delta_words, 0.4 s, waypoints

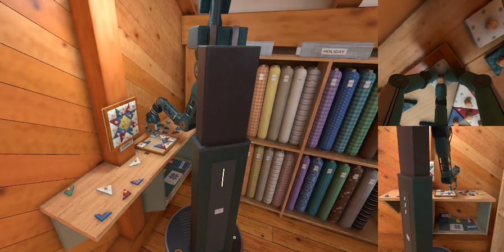R -248 600 1164, 0 100 0, 100 0 -1, 14, tips 0 -15 152, 13 8 152, -13 8 152. Base. Camera 635, 0 42 91, 100 -1 0

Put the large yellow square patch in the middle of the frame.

R right 3 up 25 away 8 cw 1 open 20t500489500i509505501m491506500 B500500500
